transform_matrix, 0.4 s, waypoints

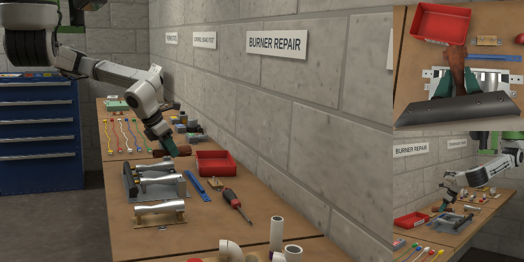R 724 139 101, 48 11 -87, 22 -98 0, 31. Base. Camera 476 -1125 481, 25 94 -23, 97 -25 1
matrix: 0.848 0.218 0.483 0.724 0.190 -0.976 0.107 0.139 0.494 0.001 -0.869 0.101; gripper: 0.031
base: 0.000 0.000 0.000

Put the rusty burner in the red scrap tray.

matrix: 0.687 0.610 0.394 0.830 0.520 -0.792 0.320 0.189 0.507 -0.014 -0.862 0.099; gripper: 0.000
